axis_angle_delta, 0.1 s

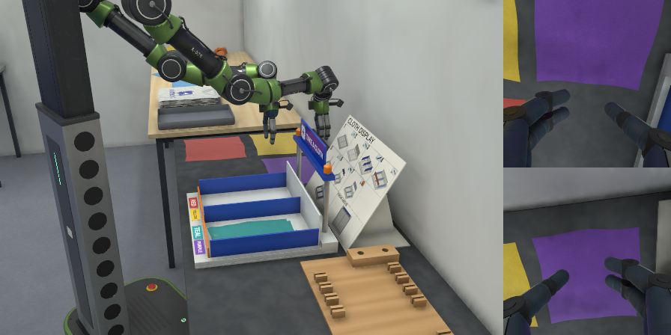R 715 -307 140, 4 -4 -100, -50 -87 2, 41, tips 0 -30 146, 12 28 147, -12 28 147. L 546 -211 141, 1 2 -100, -50 -87 -2, 40, tips 0 29 146, 12 -28 146, -12 -28 147. Base. Camera -575 -1546 795, 56 72 -41, 79 -62 -2

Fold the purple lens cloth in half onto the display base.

right position: -0.1 -0.1 -2.4; thumb: 0.0 0.0 0.0; index: 0.0 0.0 0.0; middle: 0.0 0.0 0.0
left position: 0.0 0.0 -2.5; gripper: 4.0; thumb: 0.0 0.0 0.0; index: 0.0 -0.1 0.0; middle: 0.0 0.0 0.0
base: 0.0 0.0 0.0
